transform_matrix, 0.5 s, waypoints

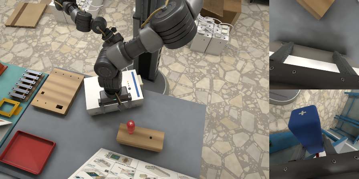R 246 -31 27, 8 65 -76, -47 69 55, 42. L 568 82 59, 8 6 -99, 58 -81 0, 109. Base. Camera 847 284 794, -47 -19 -86, -38 92 0
right matrix: -0.878 -0.473 0.077 0.246 -0.315 0.691 0.650 -0.031 -0.361 0.546 -0.756 0.027; gripper: 0.042
left matrix: 0.808 0.583 0.084 0.568 0.580 -0.813 0.059 0.082 0.103 0.001 -0.995 0.059; gripper: 0.109
base: 0.000 0.000 0.000

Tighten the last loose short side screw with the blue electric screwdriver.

right matrix: -0.871 -0.483 0.091 0.243 -0.326 0.705 0.630 -0.033 -0.369 0.519 -0.771 0.027; gripper: 0.032
left matrix: 0.807 0.584 0.085 0.568 0.580 -0.812 0.066 0.081 0.107 -0.004 -0.994 0.059
